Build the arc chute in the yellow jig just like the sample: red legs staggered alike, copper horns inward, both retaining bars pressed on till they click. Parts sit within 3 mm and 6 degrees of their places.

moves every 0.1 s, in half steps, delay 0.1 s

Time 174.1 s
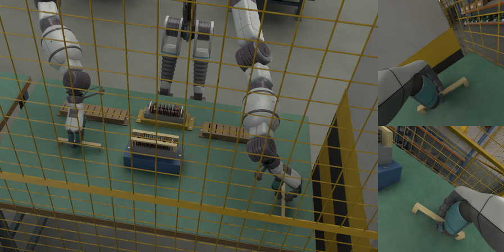C546 R405844559499600496488496401013t522540653i529574654m506572655e360751685 L608843497504600499402504519007t521456653i527428654m506429654e580769617

Ri500496500 Lt505462482i502528487
Ri500496500
Rt500510498i500497499m500496499
Rt502526492i500488495m500491497
Rt504539484i500479490m500487495
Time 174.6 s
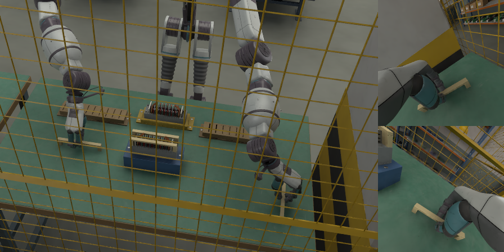C546 R405844559499600496488496401012t522539653i529570655m506571654e360751685 L608843497504600499402504519007t521456653i530429655m506428654e580769617

Rt505540482i499475488m501486493
Rt505540482i499475488m501485493
hold
hold
hold
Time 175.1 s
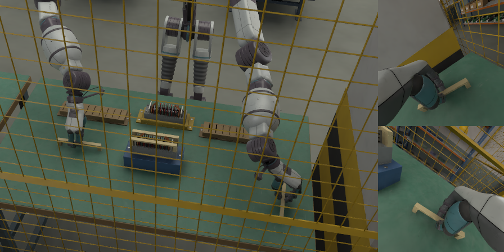C546 R405844559499600496488496401007t521542653i526570654m506569654e360751685 L608843497504600499402504519007t521456653i531429655m506428654e580769617

hold
hold
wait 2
Rt503540481i504475488m501488494
hold
hold
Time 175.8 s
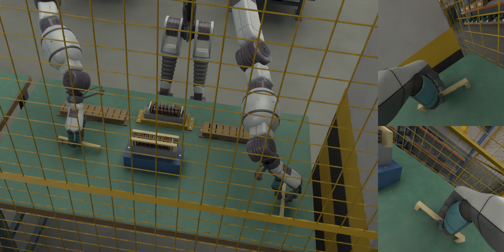C546 R405844559499600496488496401007t522542653i529570654m505568654e360751685 L608843497504600499402504519007t521456653i531429655m506428654e580769617

Ri498476489 L499486502t506462482i498527487
L496468505
L488448513500504500500
L480436522500508500500
L469424533502514501500e583522529
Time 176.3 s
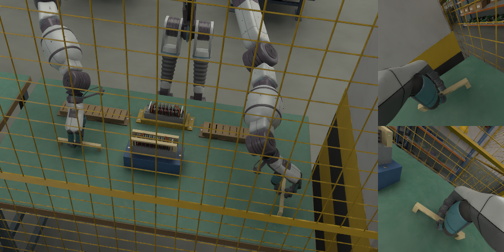C546 R405844559499600496488496401007t522542653i529570654m505569654e360751685 L606835499505600499402505521007t522456653i532429654m506428654e589772619

L456418545502518501500e581514530
R500500500 L443422557501522503500
L433436564503526503500
L426460572504528501500
Rt503539482i500475488m501485492 L419480577504532501500
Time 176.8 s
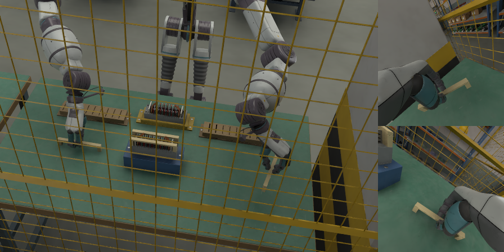C546 R405844559499600496488496401007t522542653i529570654m505569654e360750685 L592815512504600497408505539007t522456653i532429654m506428654e610779628

L412496585504534501500e544530535
L407500592504536501500e539526533
L401502596504538501500e530526532
L398502599504540501500t507462482e524526527
L394502602504542501500e516524524
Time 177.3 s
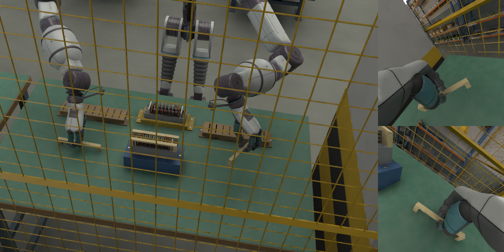C546 R405844559500600496488496401007t521542653i528570654m504569654e360750685 L568814536504600496426506567007t522456653i532429654m506428654e621787638

L392502603504542501500e510522519
L394500604504542501500e503518514
L394504604504542500500e496520509
L394502604504542501500e490520504
L395500600502540501500e482518501
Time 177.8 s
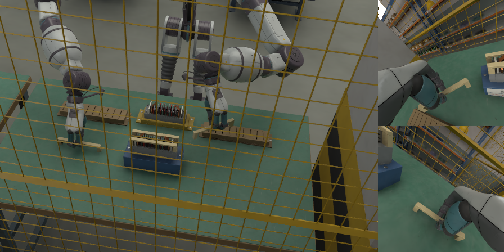C546 R405844559500600496488496401007t521542653i528570654m504569654e360750685 L539814564503600495457506590007t522456653i532429654m506428654e624793643

L398502597502538501500e477518497
L400500593504538501500e472516495
L407502587504536501500e468518494
Rt502539482 L413500582502534501500e467516491
L420504576502532501500e465516490
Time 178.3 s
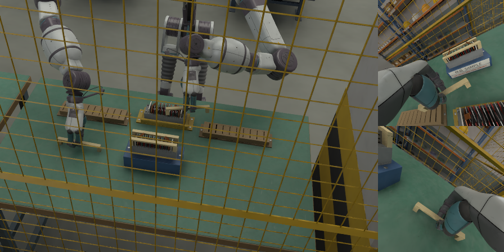C546 R405844559500600496488496401007t521542653i528570654m504569654e360750685 L514814589501600495490506599007t522456653i532429654m506428654e618797642

L429500569502528501500e465512490
L437498559502524501500e467510491
L448500550502520501500e471510493
L459504537502516501500e478510495
L472510527502512501500e486508498
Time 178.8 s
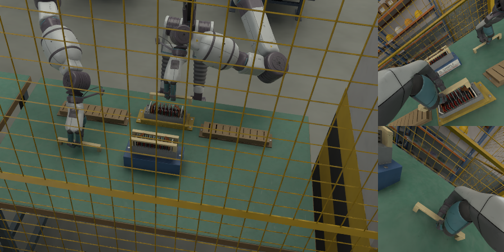C546 R405844559500600496488496401007t521542653i528570654m504569654e360750685 L497814605501600495512505599007t522456653i532429654m506428654e609801640

L483518517502508501500
L493528508
L499530502
L500524500
L500514500499500502500
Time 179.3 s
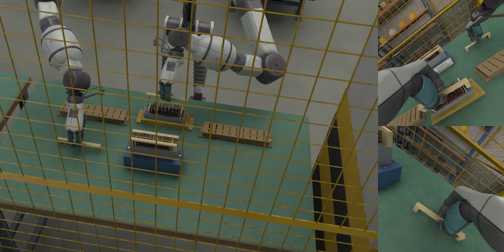C546 R405844559499600496488496401007t521542653i528570654m504569654e360751685 L493820608500600496517504598007t522456653i532429654m506428654e607804641

Rt501538483m503484492
hold
hold
hold
hold
hold
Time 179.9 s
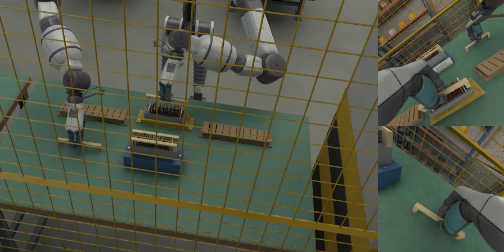C546 R405844559499600496488496401007t521542653i529570654m508569654e360751685 L493821608500600495517505598007t522456653i532429654m506428654e608805642

L501502498500498500500
L501506498499496502500
L503510499499496502500
L503512499499496502500
L502512501
L500512500
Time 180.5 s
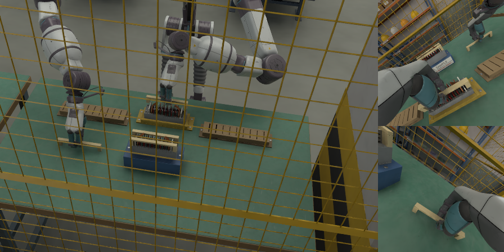C546 R405844559499600496488496401007t521542653i529570654m508569654e360751685 L494823608499600495514505599007t522456653i532429654m506428654e608806644

L500510500
L500508500t507462482i497528486
hold
hold
hold
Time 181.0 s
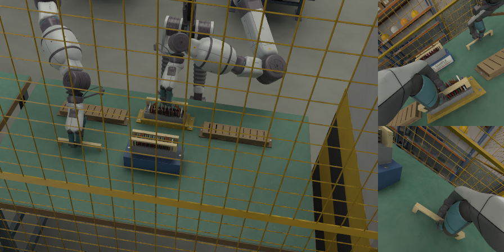C546 R405844559499600496488496401007t521542653i529570654m508569654e360751685 L494826608499600495514505599007t522456653i531429654m506428654e609807645

hold
hold
hold
hold
L498498499500502500500
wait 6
L500500500500502500500
L502502501
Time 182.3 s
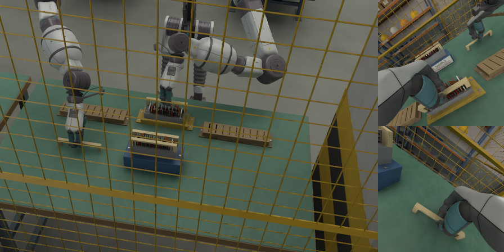C546 R405844559499600496488496401007t521542653i529570654m508569654e360751685 L494825608498600495515505599007t522456653i531429654m506428654e609807645

Rt502538483i500476489m499483491
hold
hold
Rt503539483i494480491
hold
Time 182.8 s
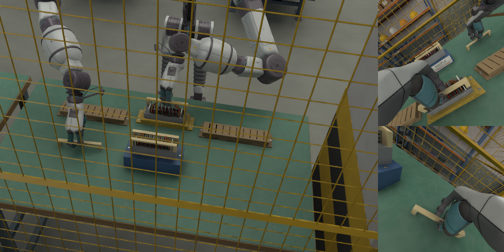C546 R405844559499600496488496401007t520540653i536567654m503569654e360751685 L494826608498600495516505599007t522456653i531429654m506428654e609807645

Rt506540483
Ri499478490
hold
hold
Ri503477489 L500504500
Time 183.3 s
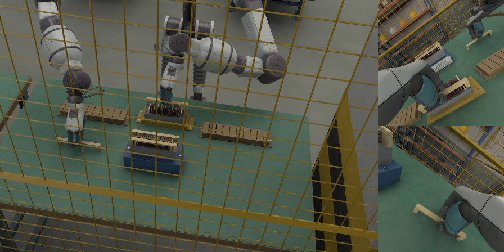C546 R405844559500600496488496401007t518541653i525569654m503568654e360751685 L494826608498600495516505599007t522456653i531429654m506428654e609807645

L500508500
L500510500
Ri492481491m504484491 L500508500
Rt506542482i490484492 L500506500
L500504500e501494496
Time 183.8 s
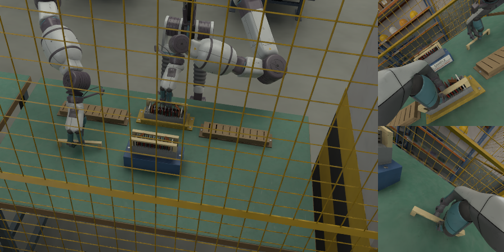C546 R405844559499600496488496401007t519539653i537566653m504569654e360750685 L494828608498600495516505599007t522456653i531429654m506429654e610807646

Rt507541482i498480491
hold
hold
L500508500502500501500
L500514500
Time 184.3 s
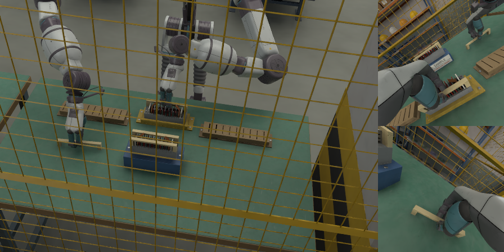C546 R405844559500600496488496401008t519541653i530568654m507569654e360751685 L494828608499600495516505599007t522456653i531429654m506429654e610807645

Rt508541481 L500518500
L500522500501500498500
L500526500t504460481i498526488m500513494
L500528500
L500528500
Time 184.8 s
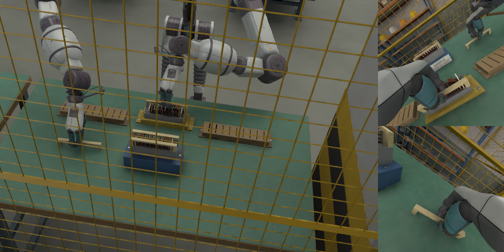C546 R405844560500600496488496401007t520541653i530568654m507569654e360751685 L494829608498600495516505599007t522457653i531429654m506429653e610807646

Rt508540482i499478490 L500530500
hold
hold
L500518500t504463483i496524489m501511495
L500508500t503468487i496520492m501509497
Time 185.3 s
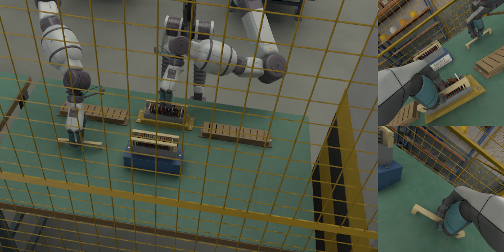C546 R405844560500600496488496401007t521541653i534568654m508569654e360751685 L494829608498600495515506599007t522457653i533430654m506429653e610808646

L500502500t503472489i498518493m500508497
L503496499t504474490i502517493
L502496501t503477492i499516494m500508497
Rt508541482i495478489m499483490 L500496500t502479493i499515495m501507498
Lt502479493i500514495
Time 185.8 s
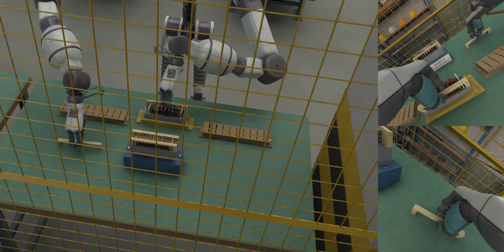C546 R405844559500600496488496401007t521541653i534568654m508569654e360751685 L494829608499600496516504599008t521457653i529429655m505428654e610808645

Lt502480493m501506498
Lt502481493i500512495
L500496500t502482494
L500500500i499511496m500505498
hold
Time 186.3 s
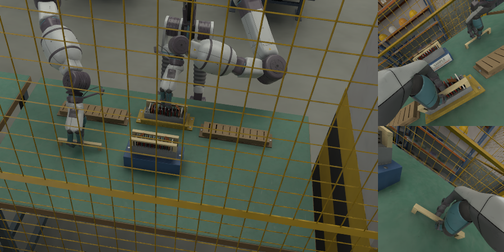C546 R405844559500600496488496401007t522540653i535568654m503568653e360750685 L494829608499600496516505599008t521458653i530429655m506429654e610808645

hold
hold
Ri494477489m504483491
hold
hold
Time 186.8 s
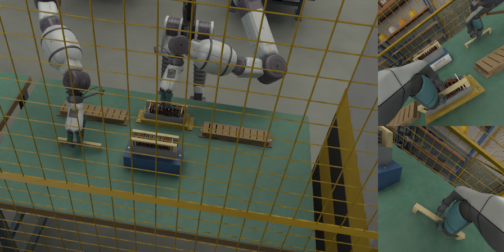C546 R405844559500600496488496401007t522540653i532568654m502567653e360750685 L494829608499600496516505599008t521458653i529429655m506429654e610808646

Rt507542481i499477489
Lt501483495
R502492501 Lt500492498i500505498m500502499
R505478504i502477489 Lt501500500i500499500m500500501
R518454509 L500496500t500501500m500499500
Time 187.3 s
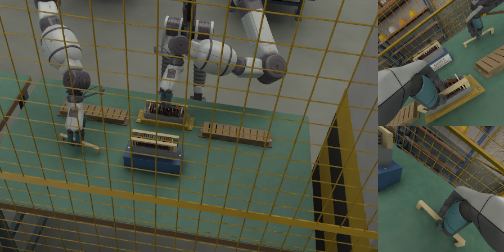C546 R405842560500600496488496401006t524541653i526570654m503564652e360750685 L494829608499600496516505599009t521459653i529429655m506428654e610808646

R538434518t503540481m504488492 L499490502i500499500m500499500
R562418527e494466504 L501474503t500500499i500499500m500499499
R582414537t501540482i502474489e498464499 L504454501t500501500i500498500m500498500
R599418542e504468491 L518440499t500505500i500494500m500494500
R614432548t500539482i501473488m503488493e511476478 L537436493t500508500i500491500m500491500
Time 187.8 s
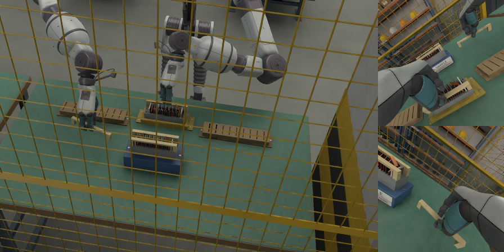C546 R420823566499600495488495401006t526542653i530571655m504565652e358744687 L494821608498600495516505599013t521460653i529426655m506426654e609806644

R625456555t500539482i497473487e520488467 L565450489503500499500i500492500m500492500
R633476556502502501500e529496455 L588464484
R637492557t500540482i501475489m499488494e538502444 L610480479503500499500t500501500
R638502560e545508436 L624496481m500499500
R632502557e550510434 L632500478504500500500
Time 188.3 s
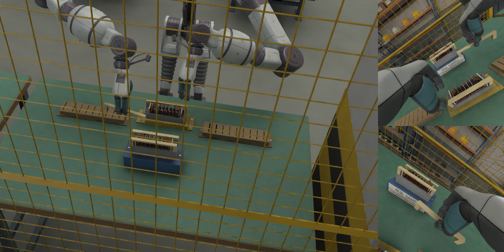C546 R454815581499600495486495401007t525542653i531570654m507567653e364741679 L516811604499600497516503599029t521467653i530417655m506417654e626797647

R627498555t500539482i497475487m501484491e557508433 L636498477
R614500550e558508435 L634500478
R601502545e559510440 L629500479503498499500
R580504537i500476489m503483491e552510450 L616500480
R562508527e544510461 L600500482
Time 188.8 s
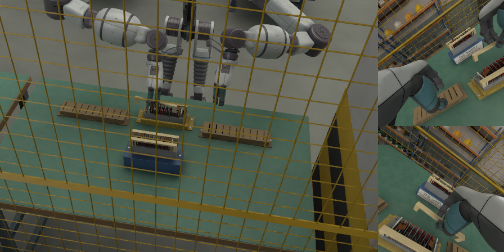C546 R484815595499600496487496401007t522541653i528570654m504567653e378744662 L552811598500600499516501599030t521467653i529417655m506417654e658781668

R539518516 L576500488502500501500
R519528507i504477490m501486492 L551500490
R503532503 L528500494
R499526502t500540482i501476489m500487493
R500516500i492477488m499484492
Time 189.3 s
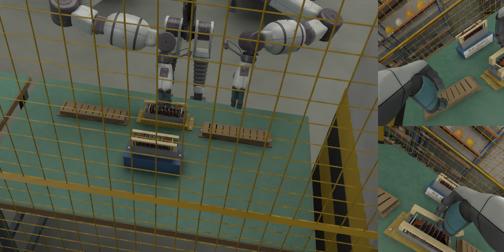C546 R492820598499600496487496401007t521541653i538566653m508570654e385748656 L567811596500600500516500599030t521467653i529417655m506417654e670769681

hold
Rt508540483i501479491m500482491
hold
Ri499479490m502481490
R498500499t508541482i492478489
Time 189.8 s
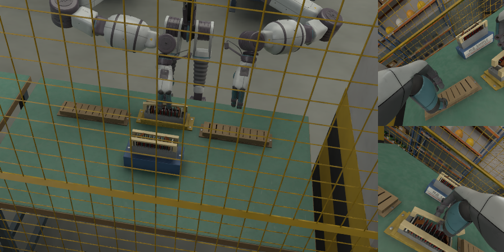C546 R492822598499600496487496401007t518540653i538565653m505570654e385749656 L567811596500600500516500599030t521467653i529417655m506417654e670769681

Ri491479488
Rt509542481i491480489m495484492
Rt512542481i496481490m494486493
Rt514541482i499483492m495484492
Rt515541482i501483492m499482491
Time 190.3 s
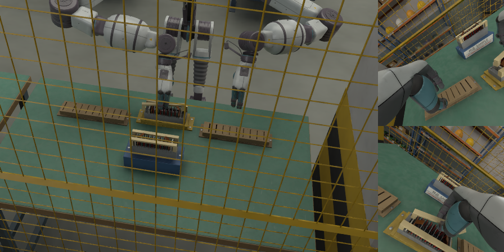C546 R492822598499600496487496401007t515541653i525567653m507570654e385749656 L567811596500600500516500599030t521467653i529417655m506417654e670769681

Ri504483493m500483491
R502500501502504501500i504480491
R503500499502508501500i502477490
R503500499502514501500i500476489e516498487
R503500499502520501500i496475487
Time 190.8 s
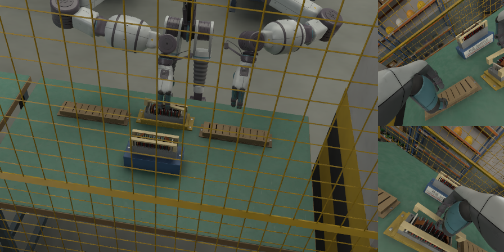C546 R492822598499600497483497402007t523541653i535569654m505567653e386750655 L567811596500600500516500599030t521467653i529417655m506417654e670769681

R505500498504524501500
R507502499504526501500t506541481i500476489
R505500498504522501500
R504500500502516501500
R500500500502510501500t503541482i504478491m502489494
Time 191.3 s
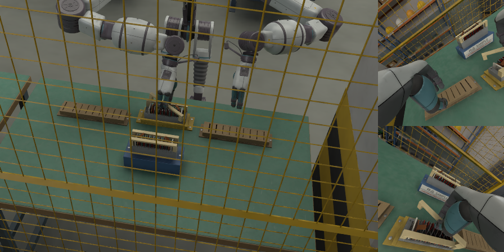C546 R493822597498600501463500407006t525541653i524570654m505564652e392751651 L567811595500600500516500599030t521467653i529417655m506417654e670769681

hold
R500500500
hold
Rt500540482i505476490m500489494
hold
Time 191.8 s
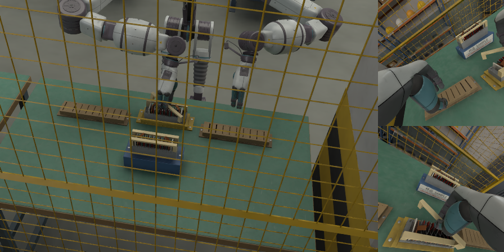C546 R493822597498600501460500408006t526542653i525571654m507565652e394752650 L567811596500600500516500599030t521467653i529417655m506417654e670769681

Ri501474488
R501500498i490476487m499483491
hold
Rt508540482i497478489
hold
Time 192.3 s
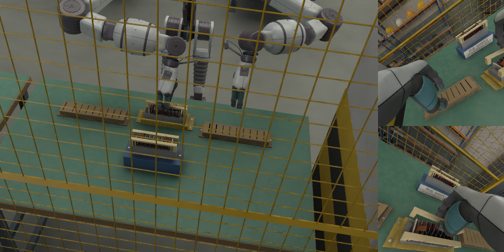C546 R493822597497600501460500408007t518541653i532567653m509571655e394752650 L567811596500600500516500599030t521467653i529417655m506417654e670769681

Ri499479490
Rt509541482i504481492
hold
hold
Ri500478490
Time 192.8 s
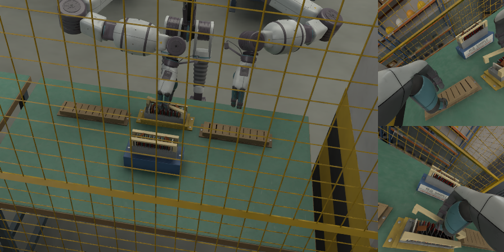C546 R493822597497600501460500408008t521541653i529569654m509569654e394752650 L567811596500600500516500599030t521467653i529417655m506417654e670769681

hold
hold
R500500500498496499500t507541481i504480491m499486492e495492502
R498500499499490497500
R498498499497482497500
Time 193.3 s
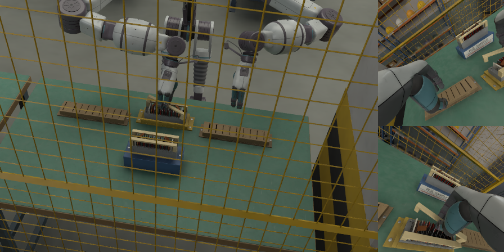C546 R493822597498600500462500407007t522541653i525569654m508568653e394751650 L567811595500600500516500599030t521467653i529417655m506417654e670769681

R496498499498478495500i503477490
R494498500499476493500
R496498500499476493500
R496498499498480495500
R498498499497486497500t504540482i503476489e481494514
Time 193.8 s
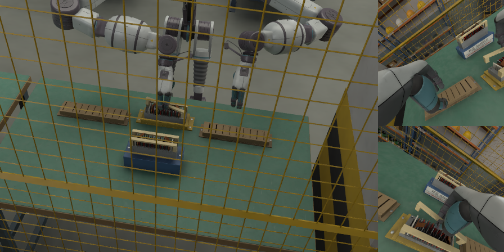C546 R493822597502600499482499402007t523542653i526571654m507567653e386751655 L567811596500600500516500599030t521467653i529417655m506417654e670768681

R500500500
hold
hold
hold
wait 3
Rt502534486i504480492m500488494
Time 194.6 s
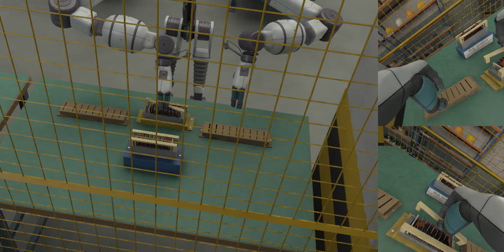C546 R492822597504600498486499401007t522542653i525570654m507567653e384750657 L567811596500600500516500599030t521467653i529417655m506417654e670769681

Rt501530488i504483493m500490495
Rt500527490i503485494
Rt500525491i501486495m499491495
Rt500523492i501487495
Rt501522493i501488496
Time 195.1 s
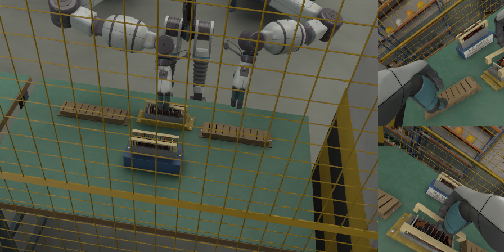C546 R492822597504600498486499401008t521541653i529571654m506569654e384750657 L567811596500600500516500599030t521467653i529417655m506417654e670769681

Rt501521493m501491496
Rt501521493i500489496
Rt501520493i500490496
hold
Rt501520494
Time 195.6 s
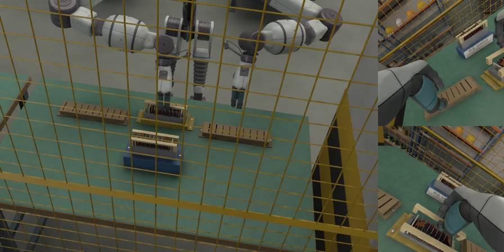C546 R492822597504600498486499401008t521541653i530570654m506569654e384750657 L567811596500600500516500599030t521467653i529417655m506417654e670769681

Ri499491497
Rt501520494
hold
hold
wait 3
R499502502498496499500
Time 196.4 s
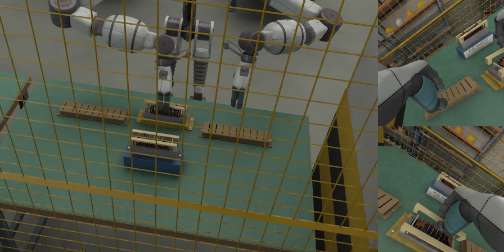C546 R492822597504600498486499401009t521541653i529570654m506569654e384750657 L567811596500600500516500599030t521467653i529417655m506417654e670769681

R498506506498492499500
R497512507499492497500
R498514506499492497500
R500516504
R501516503498498499500
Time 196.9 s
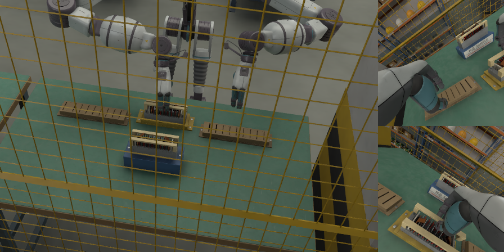C546 R492824598505600497492497400009t521541653i529570654m506569654e382751659 L567811596500600500516500599030t521467653i529417655m506417654e670769681

R500512500
R500508500
hold
R500502500
hold
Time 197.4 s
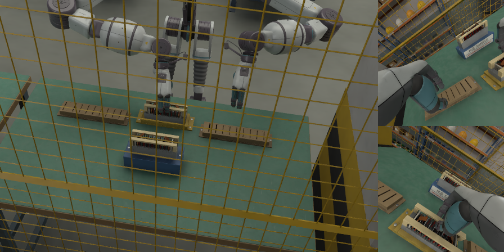C546 R492827598505600496492497400009t521541653i529570654m506569654e381753660 L567811596500600500516500599030t521467653i529417655m506417654e670769681

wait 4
R500502500
R500506500
R500508500e503496497
R500506500e503496497
R500504500
R500506500
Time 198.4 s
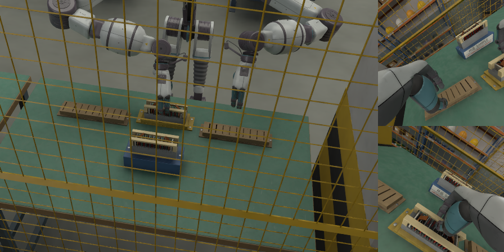C546 R492828598505600496492497400009t521541653i529570654m506569654e382753659 L567811595500600500516500599030t521467653i529417655m506417654e670769681

hold
L500500500
hold
hold
R500504500t503528489i500484494m500488494
R500506500t504535486i500480492m500486493
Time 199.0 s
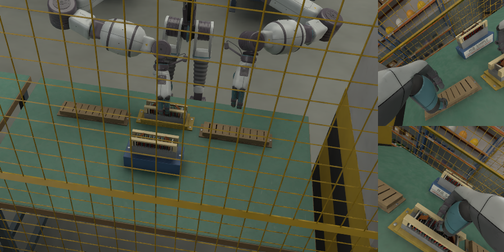C546 R492829598505600496492497400008t521541653i529570654m506569654e382754660 L567811596500600500516500599030t521467653i529417655m506417654e670769681

R499508502t504536485i500479491m501485492
R499512502
R500516500
R500520500
R500524500502500501500
